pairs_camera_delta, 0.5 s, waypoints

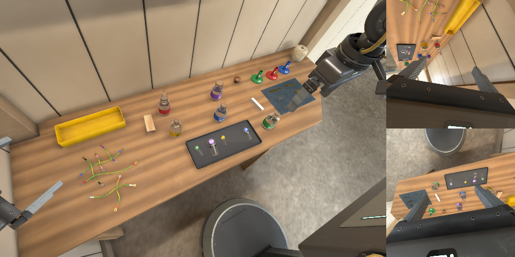R 289 -74 464, -12 49 86, -88 35 -32, 110. L -311 72 356, 14 -41 90, -62 -74 -25, 110. Camera 1525, 12 -49 -86

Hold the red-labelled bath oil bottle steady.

R: position x=+0 y=+0 z=+0 | L: position x=-9 y=+11 z=+102 rotation rx=+17.1 ry=-11.4 rz=+30.7
